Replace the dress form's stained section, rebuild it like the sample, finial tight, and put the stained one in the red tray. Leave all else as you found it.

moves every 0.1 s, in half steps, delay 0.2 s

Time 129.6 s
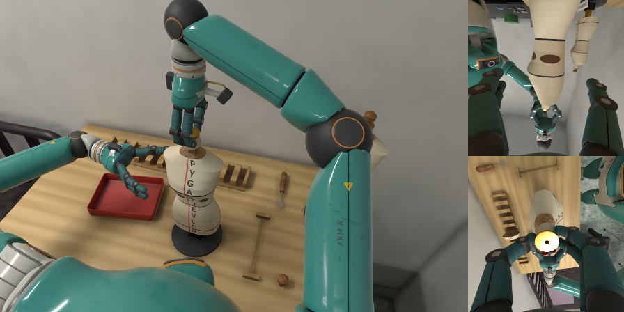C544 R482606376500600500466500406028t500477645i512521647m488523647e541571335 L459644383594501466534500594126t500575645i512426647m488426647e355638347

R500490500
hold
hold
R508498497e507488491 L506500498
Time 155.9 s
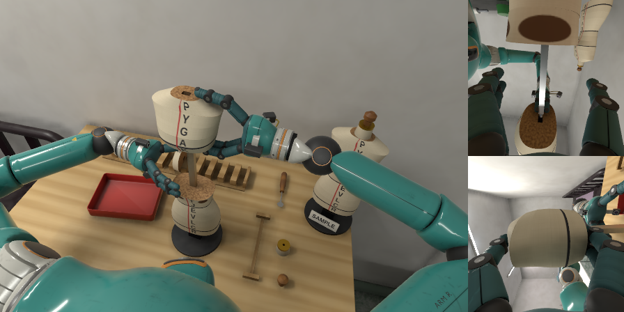C544 R489595373406499535499600502105t500435645i512556646m488557646e604610311 L479634378594500467533500594126t500575645i512427647m488426647e362639356

R548476491501518504500 L503512497510500526500t500489500i500511500m500511500
R556472494502526506500 L501514497511500530500t500493500i500504500m500504500
R560470501503528508500 L499516498510500533500i500504500m500504500
R567466503503522508500 L500518500511500534500t500504500i500502500m500502500
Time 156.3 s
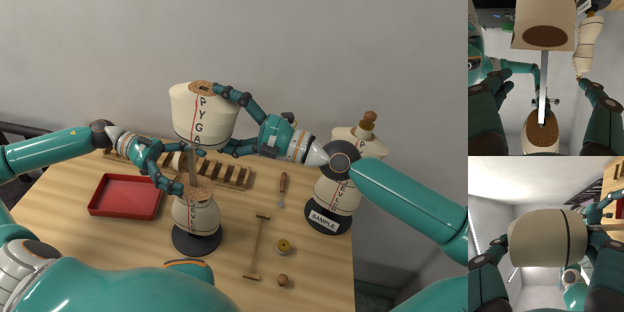C544 R498591371410496544497600502105t500435645i512556646m488557646e609609303 L479637378593517467533500594104t500561646i512440647m488440647e361631357

R573466503502516506500 L502518499513500534500t500499502i500507501m500507501
R578464503501508504500 L502516499513500534500t500500499i500499500m500499500
R578462503501502504500 L501516497513500534500t500493500i500504500m500504500
R578464503501496504500e511560490 L502516499512498532500t500499499i500498499m500499499
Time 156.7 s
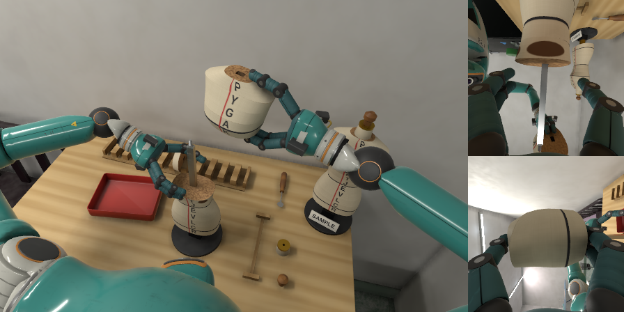C544 R514583372418492557494600505105t500435645i512556646m488557646e613604288 L479641377585542470533500594099t500560647i512445647m488444647e363621360

R580464502503492501500e506564504 L502516499512498532500t500496500i500503500m500503500
R582466504503490501500e502566516 L502516499513500534500t500501500i500498500m500498500
R584466501503490501500e496556525 L504516499513500534500
R587472504503488501500e492550535 L502518499510500533500
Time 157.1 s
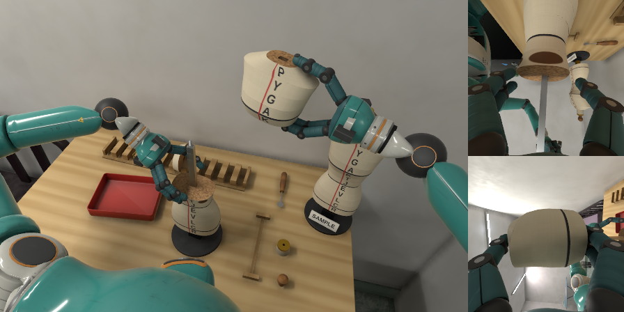C544 R532576372417490554492600505105t500435645i512556646m488557646e615616284 L479645377572565475533500595094t500556646i512445647m488445647e367614363

R587472504503486501500e486540543 L502512499510500528500
R588482506502484499500e485526546 L502512499508500523500
R588488508501484497500e482512549 L500506500506500515500
R589498510499486496500e482504549 L499504498
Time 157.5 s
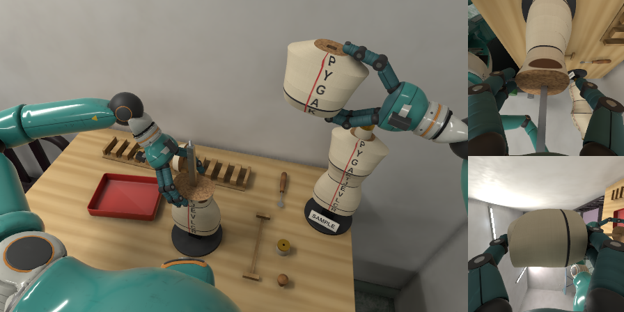C544 R551570373412489546491599506105t500435645i512556646m488557646e614627291 L479649377555581481533500594097t500557646i512444647m488443647e374610369

R585508511498488494500e484490542
R578524516497490492500e484490538
R568528515499494492500e486488531
R549530516497498492500
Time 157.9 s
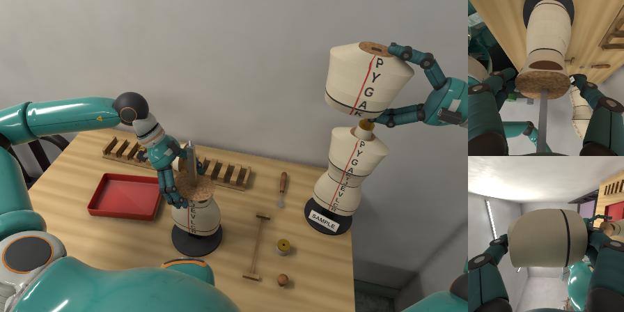C544 R571572375407493536494600503105t500435645i512556646m488557646e610628301 L479650377551584482533500594097t500557646i512444647m488443647e377609371

R529520510498500494500
R512512504
hold
hold
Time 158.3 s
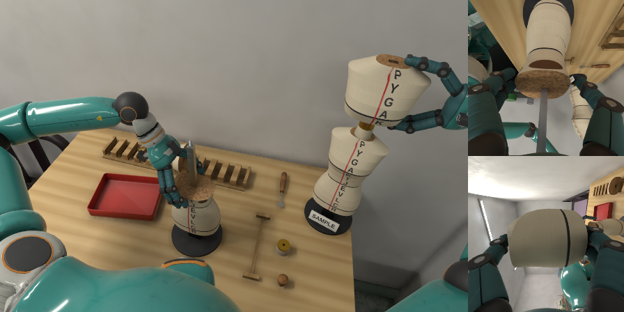C544 R581578377406498535499600502105t500435645i512556646m488557646e608625305 L479649377552584482533500594097t500557646i512444647m488443647e377609371

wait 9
Rt500514502 L499498498
L499496496
L499496496
L499498496
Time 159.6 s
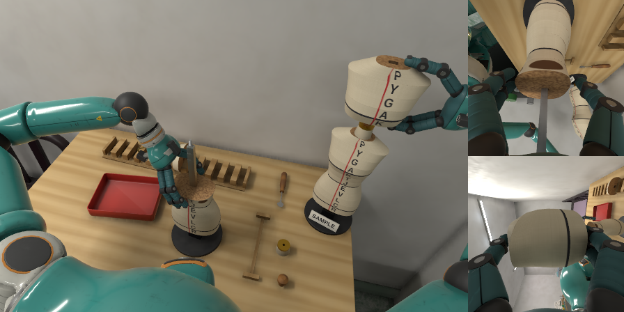C544 R580578377406498535499600502105t500435645i512556646m488557646e608625305 L479649377552584482533500594097t500557646i512444647m488443647e377609371

L499498498500502500500
hold
hold
hold
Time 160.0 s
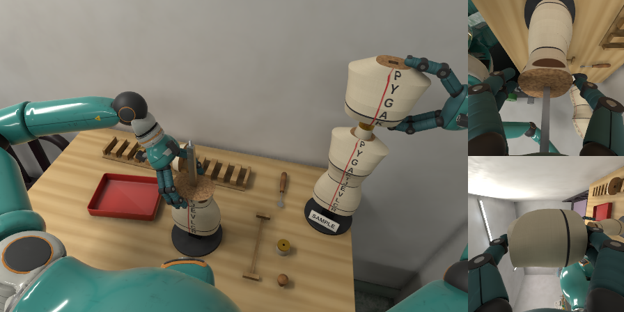C544 R580578377406498535499600502105t500434645i512556646m488556646e608625305 L479649376551584482533500594097t500557646i512444647m488443647e376609370

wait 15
Lt500493500i500505500m500505500
Lt500488500i500511500m500510500
Lm500511500
Lt500493500i500511500m500511500
Li500511500m500511500
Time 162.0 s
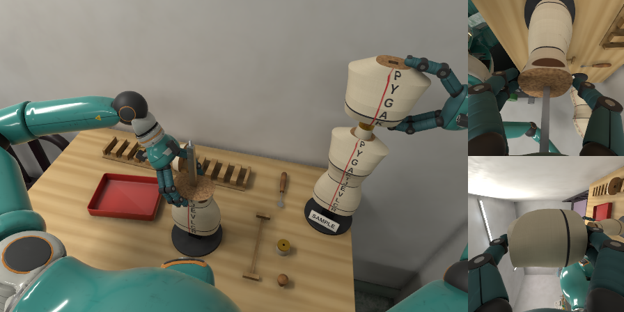C544 R580578377406498535499600502105t500434645i512556646m488556646e608625305 L479649376551584482534500594082t500549646i512450647m488449647e377609371

Lt500500499i500511500m500499500
Lt500508500i500511500
Lt500501500i500499500m500502500
Lt500493500i500500499m500506499
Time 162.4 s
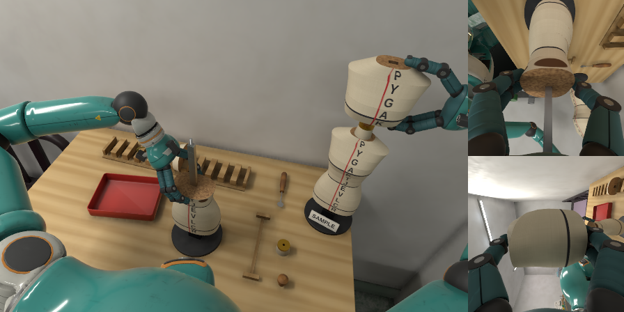C544 R580578377406498535499600502105t500434645i512556646m488556646e608625305 L479649376551584482534500594072t500547646i512461647m488455647e377609371

Lt500486499i500500499m500509499
Lt500491500i500506499
Lt500491499i500511498m500511499
Li500511499
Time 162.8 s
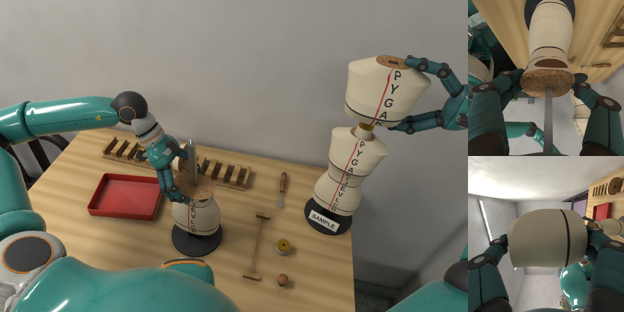C544 R580578377406498535499600502105t500434645i512556646m488556646e608625305 L479649376551584482534500594070t500546646i512460647m488457647e377609371

Lt500490499
Li500509499
hold
Rm500485501
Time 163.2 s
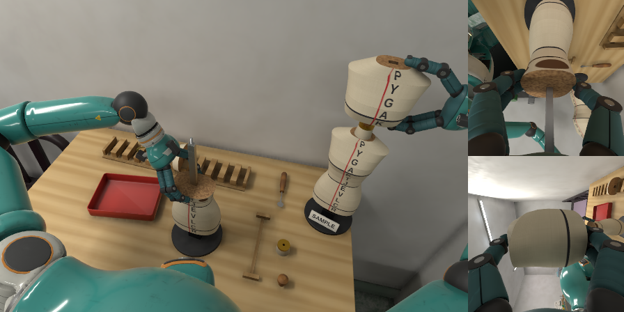C544 R580578377406498535499600502105t500434645i512556646m488556646e608625305 L479649376551584482534500594069t500547645i512462646m488458646e377609371

hold
L500496500
Rm500486501 L500492500
L499478498
L499462498
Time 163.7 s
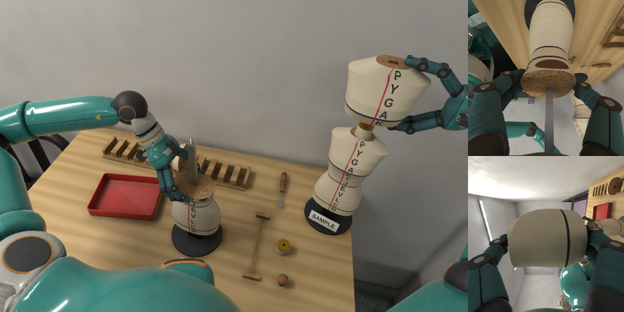C544 R580578377406498535499600502105t500434645i512556646m488556646e608625305 L479648376551584482534500594069t500547645i512462646m488458646e377609371

L500448500
L500438500
L500434500501500502500
L500432500
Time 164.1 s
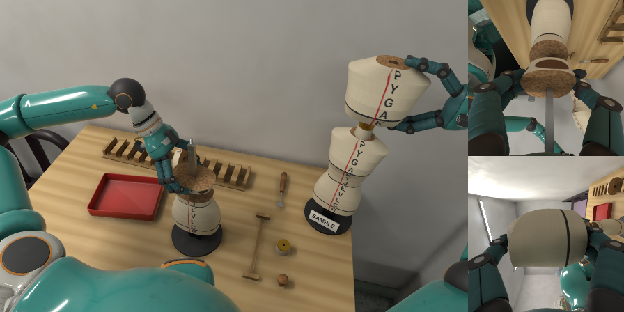C544 R580578377406498535499600502105t500434645i512556646m488556646e608625305 L479639376552584482534500594069t500547645i512462646m488458646e377606370

L499432498
L499432498
L502432499
L502434499
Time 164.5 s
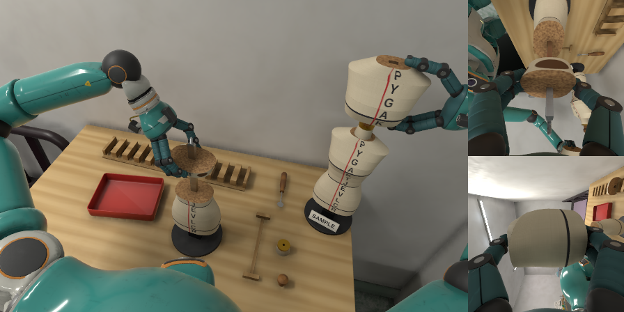C544 R580578377406498535499600502105t500434645i512556646m488556646e608625305 L479624376551584482533500594069t500547645i512462646m488458646e380600371

L500434500
L499436498
L499448498e511472496
L500464500e507478495
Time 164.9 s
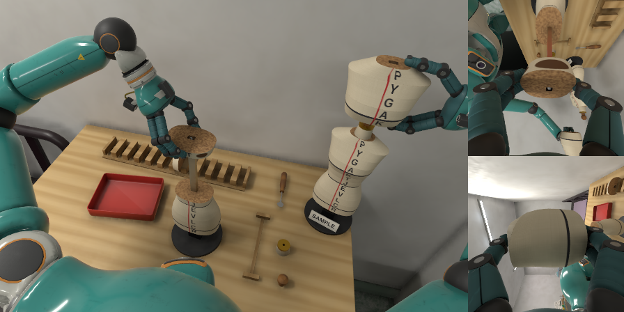C544 R580578377406498535499600502105t500434645i512556646m488556646e608625305 L479609376551584482534500594069t500547645i512462646m488458646e384595372

L500482500e504494500
L500496500
hold
L500498500
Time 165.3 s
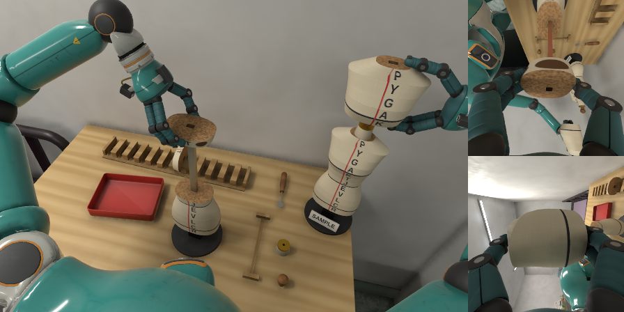C544 R580578377406498535499600502105t500434645i512556646m488556646e608625305 L479603376551584482534500594069t500547645i512462646m488458646e387591372

hold
hold
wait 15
L483498506
L465500515
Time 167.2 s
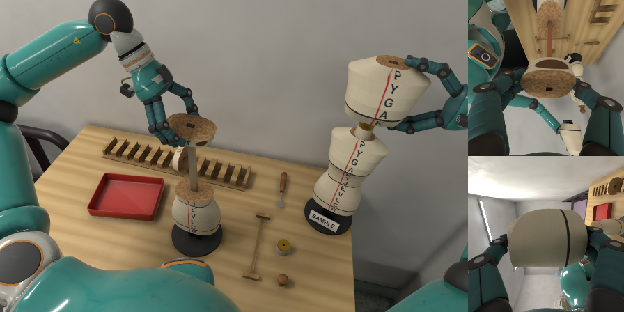C544 R580578377406498535499600502105t500434645i512556646m488556646e608625305 L479602376551584482534500594069t500547645i512462646m488458646e387591372

L443506525500496500500
L426520532499490503500
L429544533500478506500
L438570529501466508500
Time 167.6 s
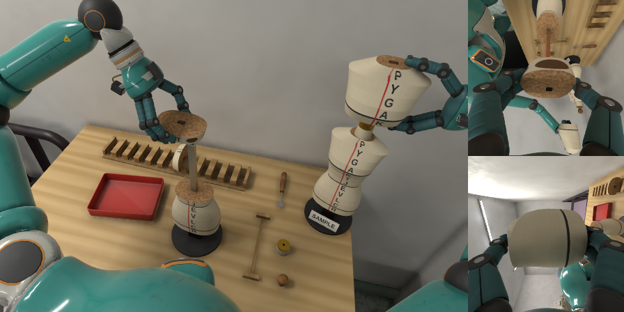C544 R581578377406498535499600502105t500434645i512556646m488556646e608625305 L472603379551584482532500595069t500547645i512462646m488458646e382592369

L446588526499458509500
L448596528499454509500
L450596527501452508500
L451596524502452506500
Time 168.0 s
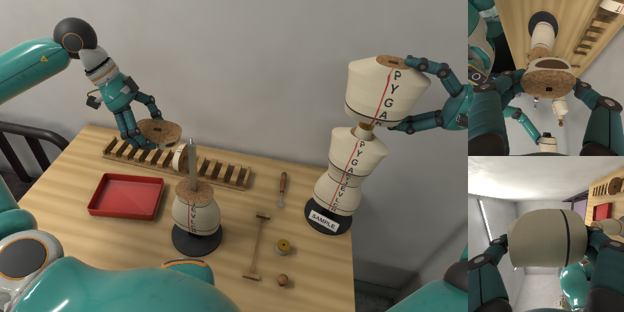C544 R580578377406498535499600502105t500434645i512556646m488556646e608625305 L458617386549587494509502600069t500547645i512462646m488458646e368596359

L451596524503454503500
L450598527503454501500
L450598527504452499500
L452598526503452497500
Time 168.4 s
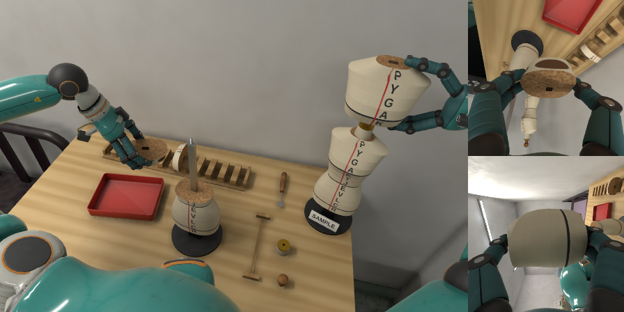C544 R580578377406498535499600502105t500434645i512556646m488556646e608625305 L446639392544589512473500596069t500547645i512462646m488458646e357598347

L452596526505452496500
L452596526504454494500
L452594526505454492500
L456588525505458492500
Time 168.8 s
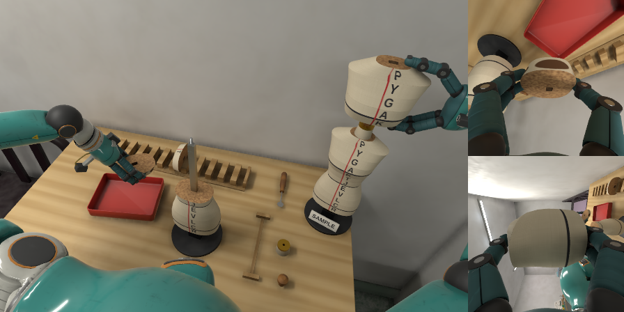C544 R580578377406498535499600502105t500434645i512556646m488556646e608625305 L435661399538588530440499580069t500547645i512462646m488458646e353598338

L466566517506468493500
L478542510505480496500
L489520506502490499500
L497506503500496500500
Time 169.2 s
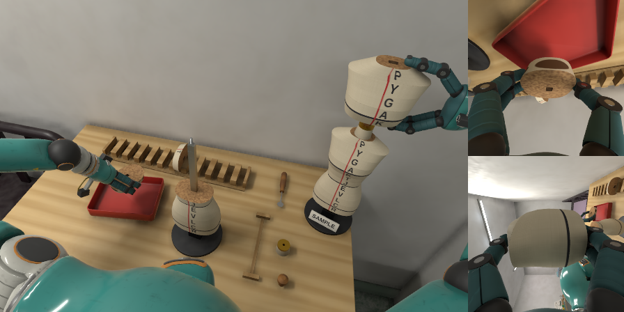C544 R580578377406498535499600502105t500434645i512556646m488556646e608625305 L426679404532584543419500559069t500547645i512462646m488458646e352600338

hold
L500498500
hold
hold
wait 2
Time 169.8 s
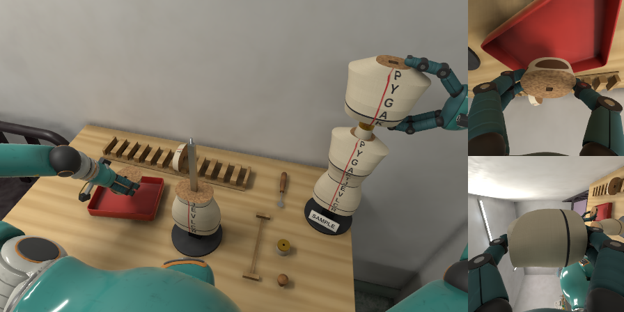C544 R580578377406498535499600502105t500434645i512556646m488556646e608625305 L424682405531584545417500555069t500547645i512462646m488458646e352601338

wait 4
Rm500485501
hold
L499508498
L499518496
L495532493
L495542493
L499544496
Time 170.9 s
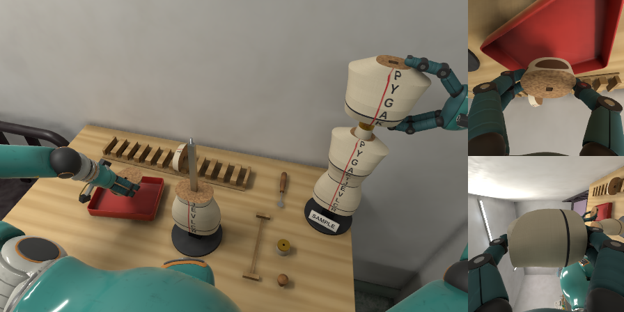C544 R580578377406498535499600502105t500434645i512556646m488556646e608625305 L424684404531584545417500555069t500547645i512462646m488458646e352601339

L499542498
L497532499
L498518501
L500508500
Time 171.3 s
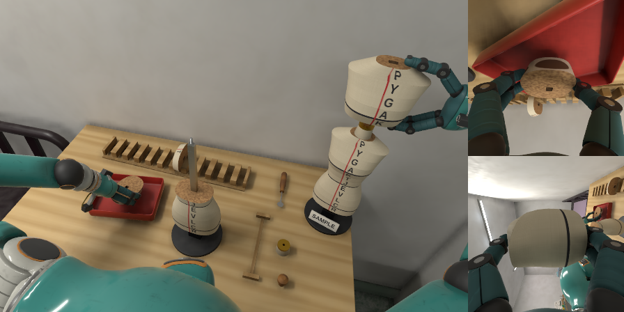C544 R580578377406498535499600502105t500434645i512556646m488556646e608625305 L424693403531584545417500556069t500547645i512462646m488458646e352606342

hold
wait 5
L500500500
L500504500
L500508500
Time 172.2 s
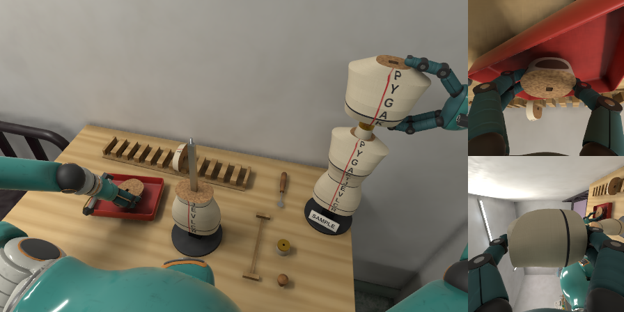C544 R580578377406498535499600502105t500434645i512556646m488556646e608625305 L423696403530584545417500555069t500547645i512462646m488458646e352607342

L500510500e502500506
L500510500e502500506
L500508500e501504504
L499512498500498500500e502504506
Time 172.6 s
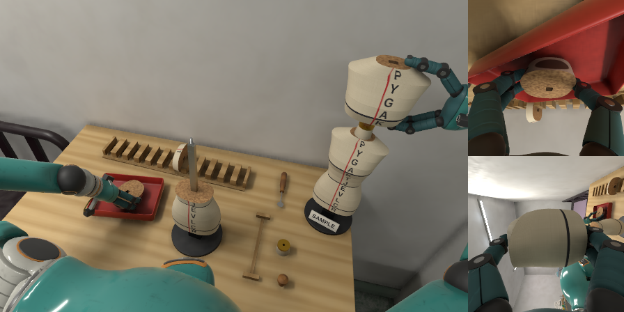C544 R580578377406498535499600502105t500434645i512556646m488556646e608625305 L424697403531584545417500556069t500547645i512462646m488458646e353607343

L500510500e502504506
R500500500 L500500500e500504500
L498498501t500489500i500507500
hold
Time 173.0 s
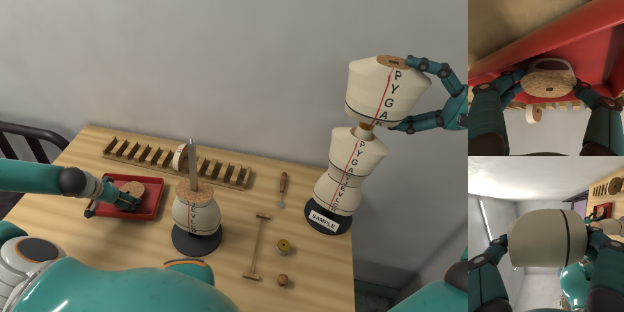C544 R580578377406498535499600502105t500434645i512556646m488556646e608625305 L424699403531583546416501555069t500547645i512463646m488459646e353608344

hold
hold
hold
hold
